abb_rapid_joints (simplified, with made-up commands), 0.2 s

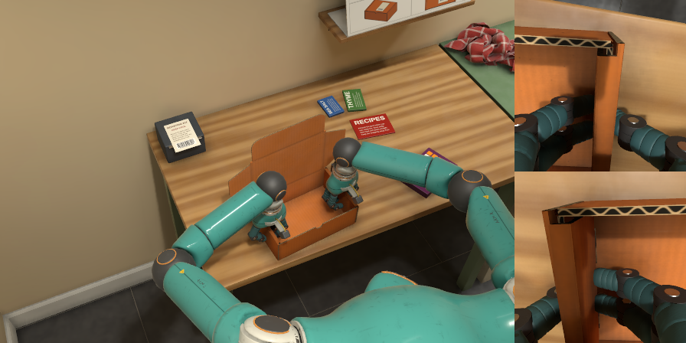R joints 86 25 -75 61 76 -78 -58, 577 -40 28, 11 -1 -99, -37 93 -5, 3, tips 0 -20 148, 12 1 142, -12 0 141. L joints 64 45 -54 95 63 -92 -13, 496 170 31, 9 3 -100, -35 94 0, 4, tips 0 11 144, 12 -10 145, -12 -10 144. Torso joints 473. Base. Camera -388 298 1364, 64 -8 -77, -14 -99 -2
T_ROB_R: MoveAbsJ [86.4,24.8,-75.1,60.8,76.0,-77.6,-57.6], v10, fine, tool0;
T_ROB_R: g_MoveTo 3.1;
T_ROB_R: Set_thumb [0.0,-19.5,147.5];
T_ROB_R: Set_index [11.5,1.1,142.3];
T_ROB_R: Set_middle [-11.5,0.2,141.4];
T_ROB_L: MoveAbsJ [64.2,45.2,-53.6,95.4,62.9,-92.4,-12.5], v10, fine, tool0;
T_ROB_L: g_MoveTo 3.9;
T_ROB_L: Set_thumb [0.0,11.1,143.7];
T_ROB_L: Set_index [11.5,-9.7,144.8];
T_ROB_L: Set_middle [-11.5,-10.0,143.6];
Set_torso [472.7];
Set_base [0.0,0.0,0.0];

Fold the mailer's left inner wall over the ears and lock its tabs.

T_ROB_R: MoveAbsJ [86.3,24.8,-74.9,61.0,75.9,-77.2,-57.5], v10, fine, tool0;
T_ROB_R: g_MoveTo 0.0;
T_ROB_R: Set_thumb [0.0,8.2,134.6];
T_ROB_R: Set_index [11.5,-11.3,135.9];
T_ROB_R: Set_middle [-11.5,-13.5,134.0];
T_ROB_L: MoveAbsJ [64.1,45.1,-53.7,95.4,62.7,-92.2,-12.5], v10, fine, tool0;
T_ROB_L: g_MoveTo 0.0;
T_ROB_L: Set_thumb [0.0,-7.9,134.7];
T_ROB_L: Set_index [11.5,5.2,138.8];
T_ROB_L: Set_middle [-11.5,3.0,138.6];
Set_base [0.1,0.1,0.0];
